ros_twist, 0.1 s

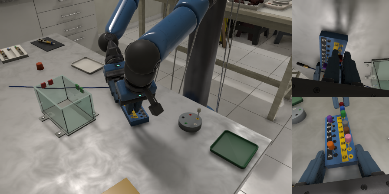R 518 228 842, 20 82 -53, 97 -24 0, 60. L 563 336 881, -9 -38 -92, 97 -24 0, 11. Camera 855 800 1321, -48 -65 -59, -81 59 0

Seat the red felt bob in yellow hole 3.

right_twist: {linear: {x: 0.000, y: 0.000, z: 0.000}, angular: {x: 0.00, y: 0.00, z: 0.00}}
right_gripper: {position: 0.050}
left_twist: {linear: {x: 0.004, y: -0.002, z: 0.000}, angular: {x: 0.00, y: 0.00, z: 0.00}}
left_gripper: {position: 0.024}
